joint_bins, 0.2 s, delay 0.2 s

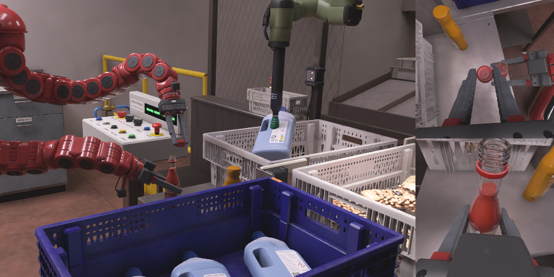R joints 12 7 -31 19 -21 -18 -43, 715 129 79, 71 49 -50, 57 -82 0, 44. L joints 62 25 -34 10 14 -33 135, 723 162 223, 36 -46 -82, -79 -61 0, 26. Torso joints 665. Camera 1065 -1097 570, -19 95 -25, 98 20 2

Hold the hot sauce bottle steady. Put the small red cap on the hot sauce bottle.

128 128 128 128 128 128 128 109 115 122 129 134 108 123 120 0 129
